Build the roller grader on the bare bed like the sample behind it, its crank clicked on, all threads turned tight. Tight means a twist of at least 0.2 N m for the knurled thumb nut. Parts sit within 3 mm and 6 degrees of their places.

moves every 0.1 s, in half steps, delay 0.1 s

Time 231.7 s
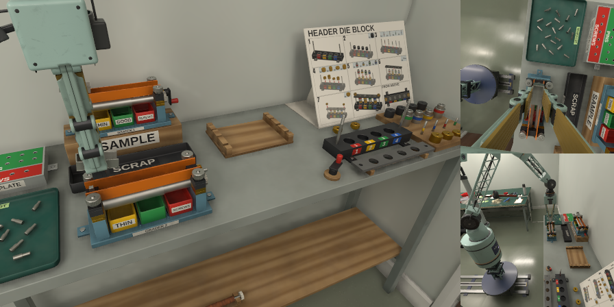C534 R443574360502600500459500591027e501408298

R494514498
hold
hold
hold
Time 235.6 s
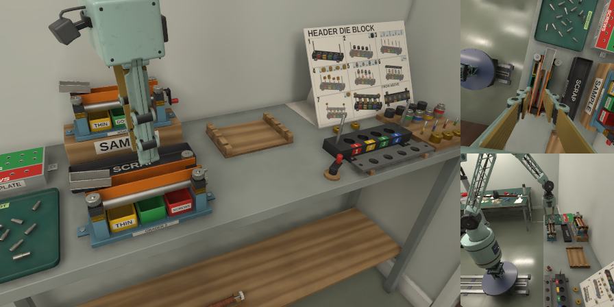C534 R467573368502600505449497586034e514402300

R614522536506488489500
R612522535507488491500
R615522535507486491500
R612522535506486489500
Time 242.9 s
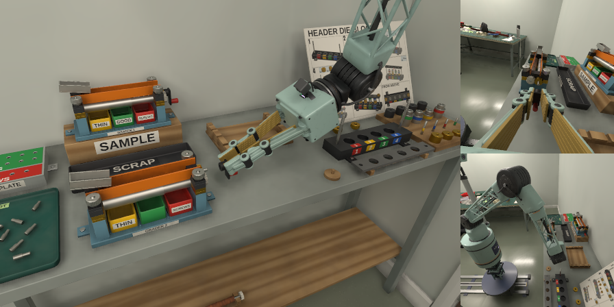C534 R504598392417542463458498591019e573458369

R497500495498500503500
hold
hold
hold
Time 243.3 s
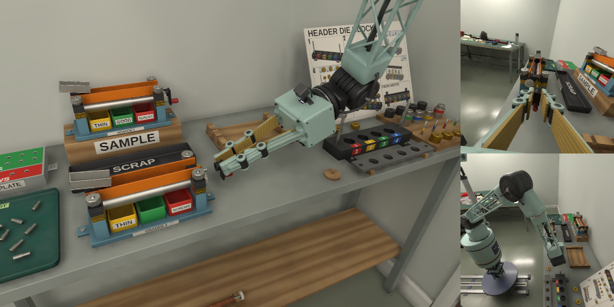C534 R502598391415537462459500591019e573461371

hold
R487502494499500502500
R476502489
R476502489499500502500
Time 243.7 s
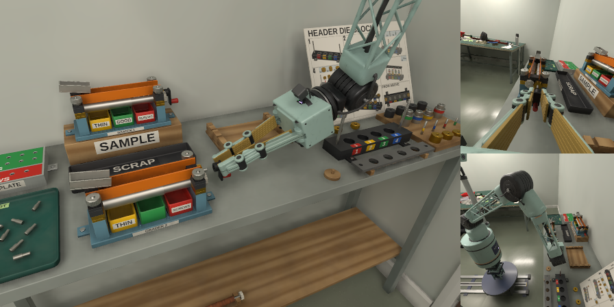C534 R500598390415537462459500591019e572461371

R486500492
R489500494
R491500495
R494500498
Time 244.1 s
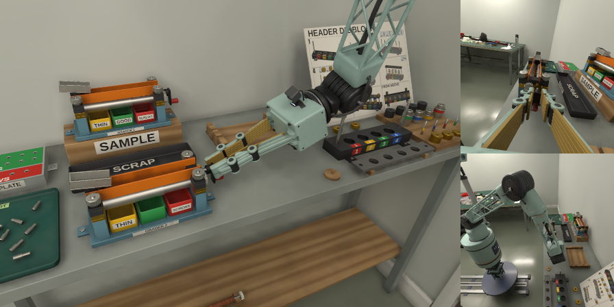C534 R497598389415536461459500591019e569461371

hold
hold
hold
R494500498
R491500495
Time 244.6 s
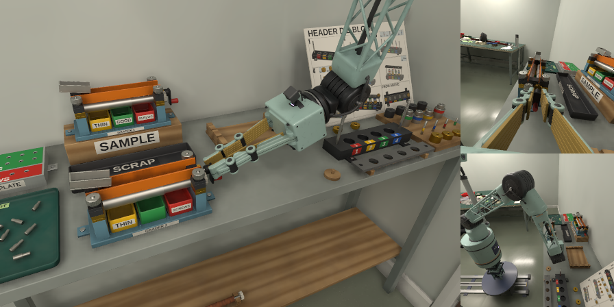C534 R496598388415536461459500591019e569461371

R488500496
R490500497
R492500497
hold
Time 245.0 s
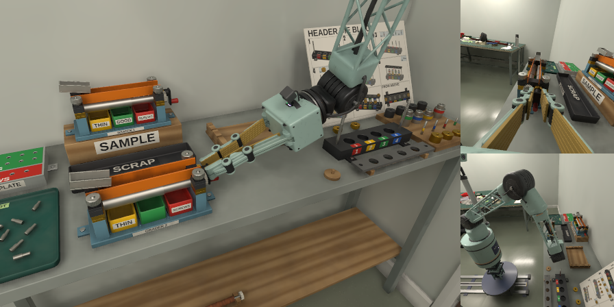C534 R494598388415536461458500591019e567461370

hold
R502500501
R508500503
hold
hold
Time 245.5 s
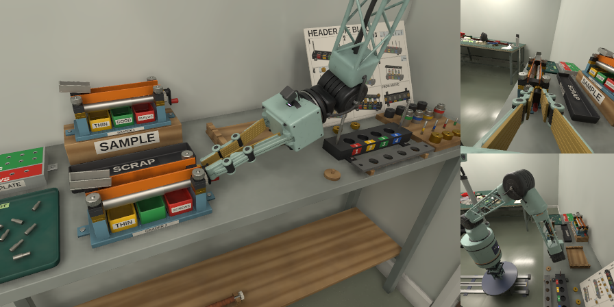C534 R495598388415536461458500591019e567461370

R503500502
hold
R500500500500500500500
hold
hold
hold
R500500500
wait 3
R500500500500500500510
R500500500500500500508
hold
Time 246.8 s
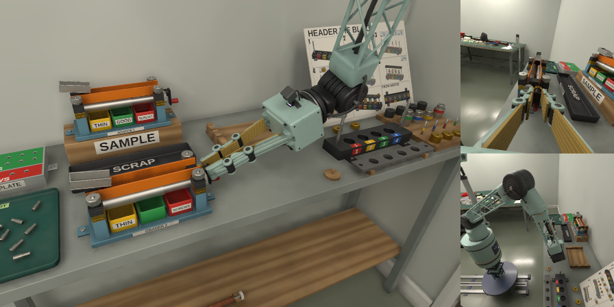C534 R495598388416536461458500591025e567461370

hold
hold
R515494507
R538486517
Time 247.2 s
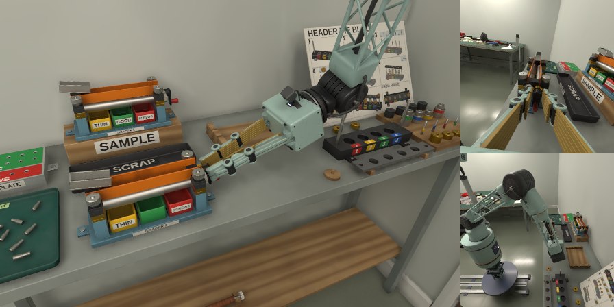C534 R495598388415536461458500591027e567461370

R548470523
R541452519499500502500
R527434511
R512424504
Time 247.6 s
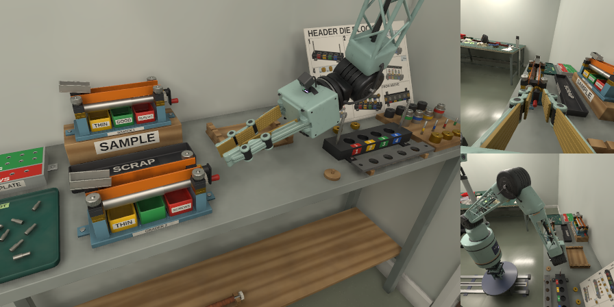C534 R504590392415536461458500591027e574457369

R500426500
R499436502
R499454502
R500470500
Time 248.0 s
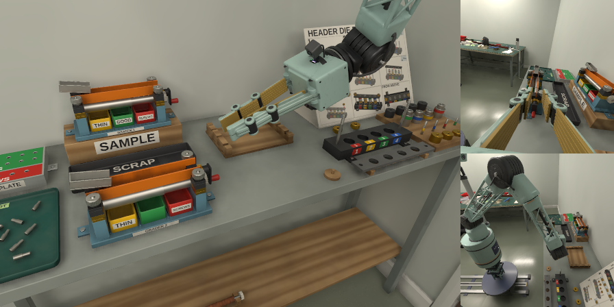C534 R505575392415537461458500591027e575446362

R500484500
R500494500
hold
hold
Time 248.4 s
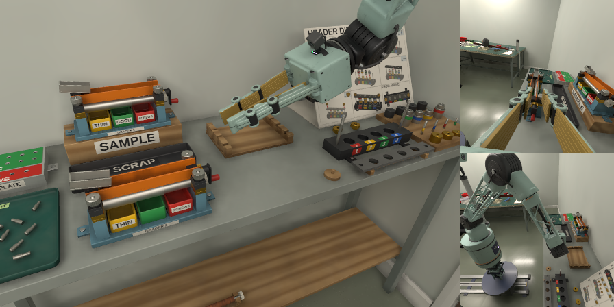C534 R505572392415536461458500591027e575443360

R498502503503498500486
R481508524512492494500
R461516543524484489500
R441524555536472483500
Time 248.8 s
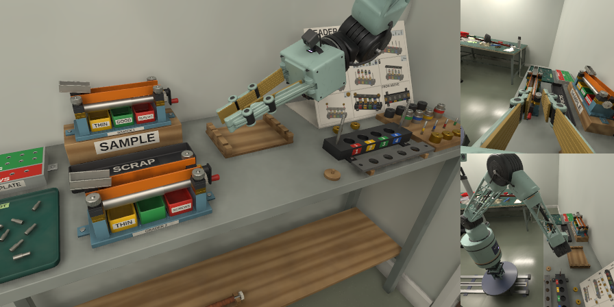C534 R502573396418540460454496589021e573443360

R431530558544464479500
R426532546546458477500
R428532527544456476500
R430532508540452478500
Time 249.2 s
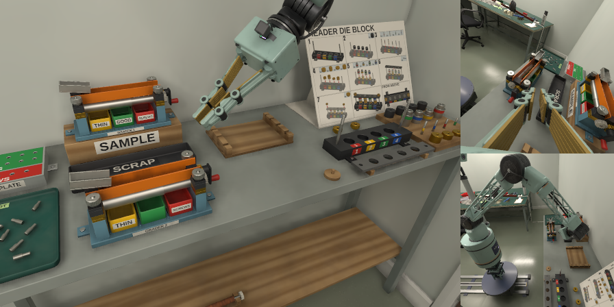C534 R488579406438564454429480567013e555445360

R435530492537450478500
R437532473532446479500
R437528458526442480500
R439532452522442479500
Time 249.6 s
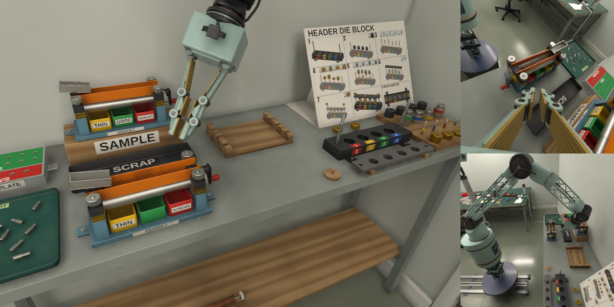C534 R474586403468582452406479528013e532445355

R442530447514440478500
R444528448508442481500
R447526454504446482500
R458522462500456484500
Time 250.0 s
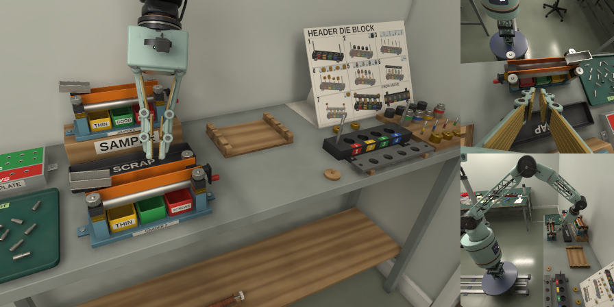C534 R461593392501588453402492483013e509448348

R467516471498466486500
R478514480497476490500
R484508485497484495500
R493504492
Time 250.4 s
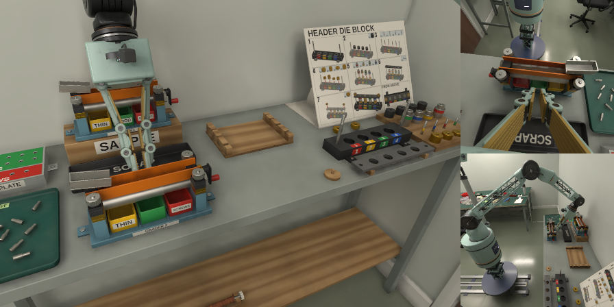C534 R455596386520587455408500460013e493455344

hold
hold
hold
R501518498
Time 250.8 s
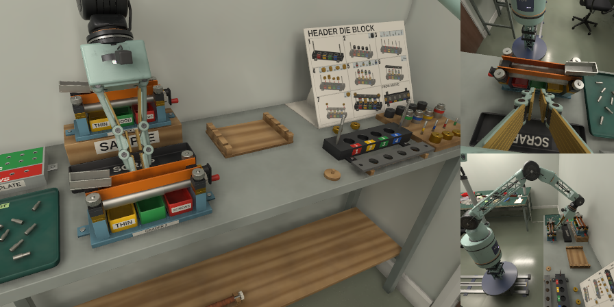C534 R454596385521587454409500459013e491456343

R503536500
R504540495
R505528491
R506514487
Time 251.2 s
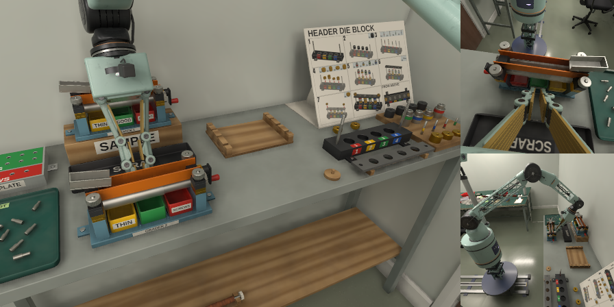C534 R455603385521586454409500459013e490459345

R506506487
R506500487
R506498487
R506498487
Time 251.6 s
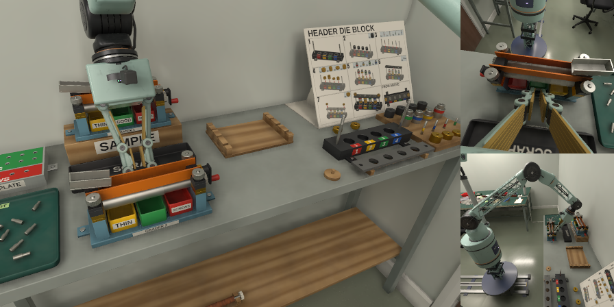C534 R456605382521587454409500459013e490458344

R507498485
R507500485
R506500489
hold
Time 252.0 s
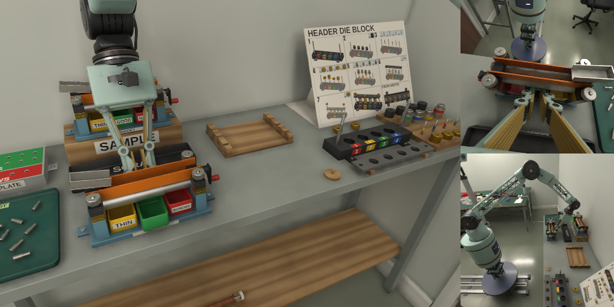C534 R458604378520587455409500459013e491455343

R501500498
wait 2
R492478517
R485452532
R488424529
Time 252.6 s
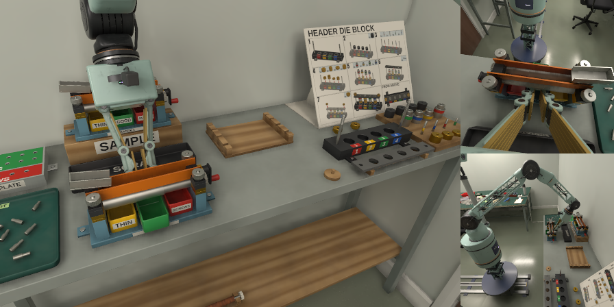C534 R457603379521587454409500459013e491454342

R496408512
R503404492506500502500
R510422477512500504500
R516452464517500508500
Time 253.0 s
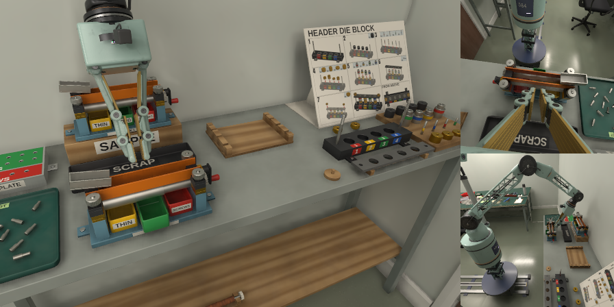C534 R456584382520588456409500459013e495445338

R518484458521500509500
R520498455521500509500
R519498454521500509500
R520502455523500510500
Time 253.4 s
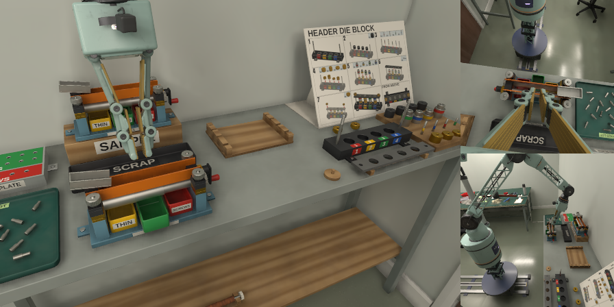C534 R460579373513594470409500459013e502425324

R520508452525500510500
R521510453525500510500
R521512453523500510500
R519528456519498508500
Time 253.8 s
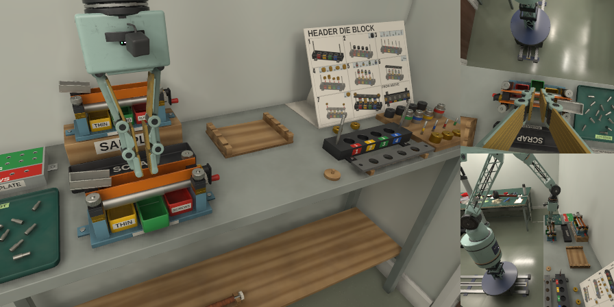C534 R465580363506599488409500459013e508410309

R516544464515498507500
R508544481509500505500
R505530494
R498514499
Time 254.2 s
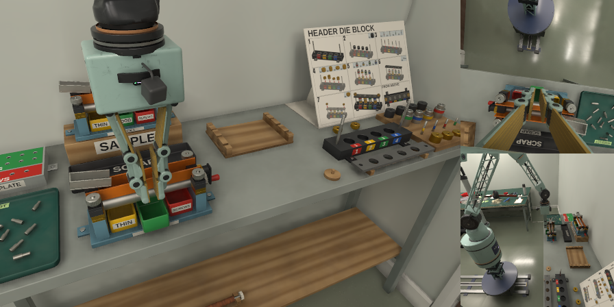C534 R468588356500600500409500459013e510406303

R499504502
hold
hold
R500500500500500500540
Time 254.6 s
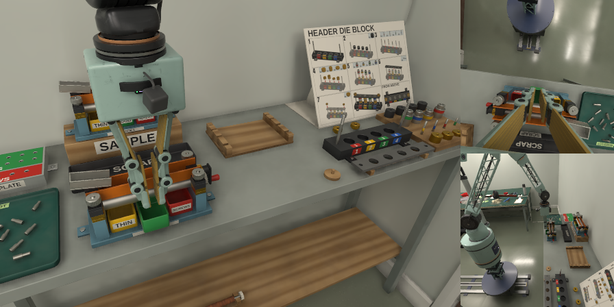C534 R468590356500600500409500459013e509407305

R500500500500500500540
R500500500500500500540
R500500500500500500540
R500500500500500500537
hold
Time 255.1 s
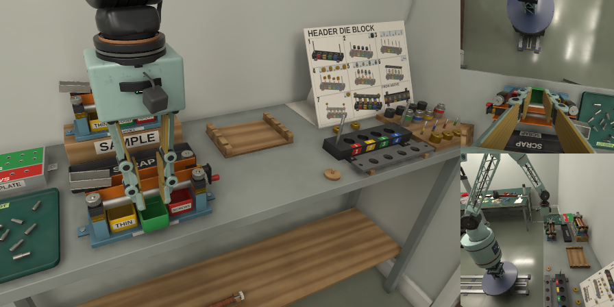C534 R468590356500600500409500459039e509407305

hold
hold
R500504500
R500520500
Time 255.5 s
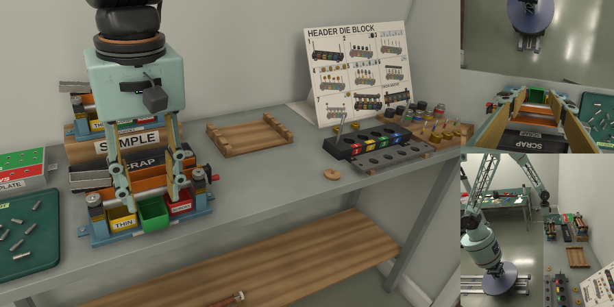C534 R468590356500600500409500459062e509407305

R499538502
R499544502
R500542500
R500538500
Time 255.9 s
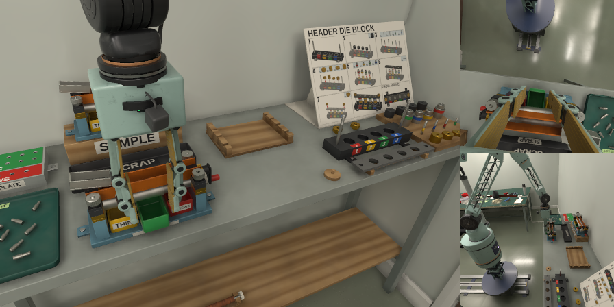C534 R468598356500600499409500459062e506411308

R500534500
R500526500
R500518500
R500510500
